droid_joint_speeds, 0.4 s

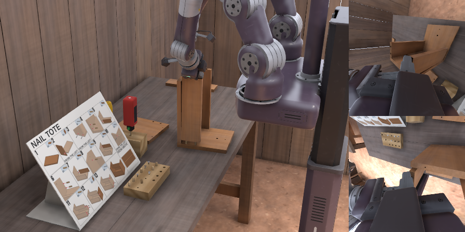R joints 2 15 36 99 41 48 -49, 381 -92 1067, -12 49 -86, 21 -84 -50, 0. L joints -23 26 24 119 103 47 105, 333 -100 1066, 0 -77 -64, 1 64 -77, 0. Torso joints 824. Base. Camera -186 1461 1663, 33 -84 -42, -93 -37 0

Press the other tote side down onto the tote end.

[0.00, 0.03, 0.00, -0.02, 0.00, 0.00, -0.01, 1.00, 0.01, 0.03, 0.01, -0.03, 0.00, 0.00, -0.01, 1.00, -0.001, 0.000, 0.000, 0.000]
